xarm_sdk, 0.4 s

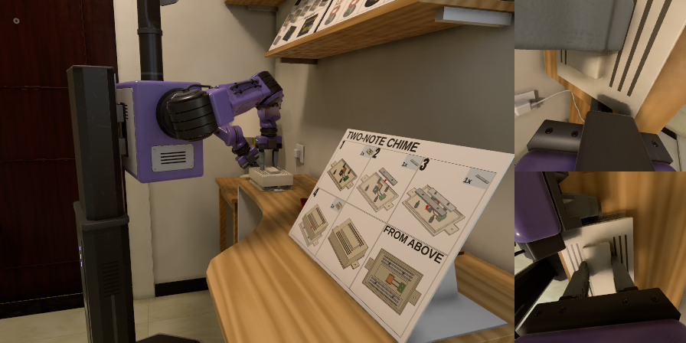R 527 129 72, 1 0 -100, 97 -24 1, 41. L 550 222 19, 57 -13 -81, -79 19 -59, 0. Base. Camera -237 -1012 334, 52 83 -20, 85 -53 1
right.set_servo_cartesian([527.3, 129.2, 71.8, 179.4, -0.3, 76.4])
right.set_gripper_position(375)
left.set_servo_cartesian([550.4, 221.8, 19.0, -144.1, 0.2, -103.5])
left.set_gripper_position(0)
base.move(0.0, 0.0, 0.0)

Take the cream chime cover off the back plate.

right.set_servo_cartesian([531.0, 129.3, 70.5, 179.5, -0.2, 76.4])
right.set_gripper_position(285)
left.set_servo_cartesian([550.0, 221.9, 9.0, -145.0, 0.1, -103.5])
